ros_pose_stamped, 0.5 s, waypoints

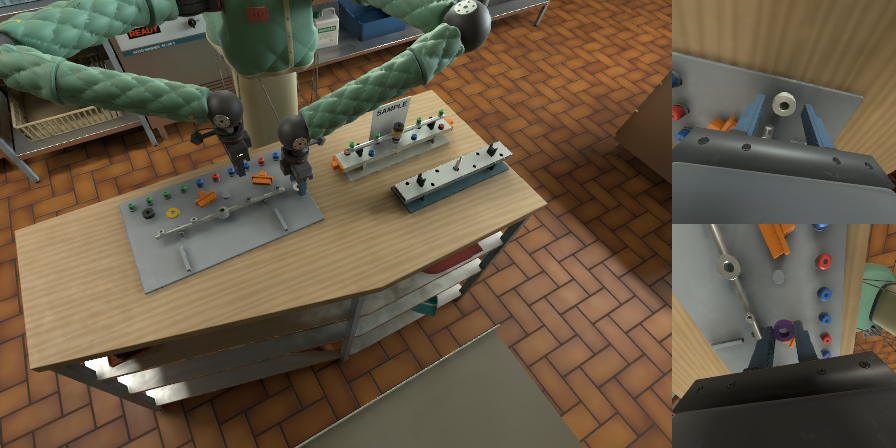R 595 -226 112, 0 0 -100, -99 -16 0, 27. L 650 -72 45, 0 0 -100, 99 15 0, 52. Base. Camera 1357 -246 938, -50 22 -84, 33 94 5
right_pose: {position: {x: 0.5946, y: -0.2261, z: 0.1115}, orientation: {x: -0.761, y: 0.648, z: 0.002, w: 0.000}}
right_gripper: {position: 0.0267}
left_pose: {position: {x: 0.6501, y: -0.0720, z: 0.0450}, orientation: {x: -0.651, y: -0.759, z: 0.000, w: 0.000}}
left_gripper: {position: 0.0518}
base: {forward: 0.0000, left: 0.0000, turn_left: 0.000}

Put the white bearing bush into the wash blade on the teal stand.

right_pose: {position: {x: 0.5943, y: -0.2262, z: 0.1117}, orientation: {x: -0.761, y: 0.648, z: 0.003, w: 0.001}}
right_gripper: {position: 0.0003}
left_pose: {position: {x: 0.6497, y: -0.0720, z: 0.0409}, orientation: {x: -0.651, y: -0.759, z: 0.000, w: 0.001}}
left_gripper: {position: 0.0118}
base: {forward: 0.0000, left: 0.0001, turn_left: 0.000}
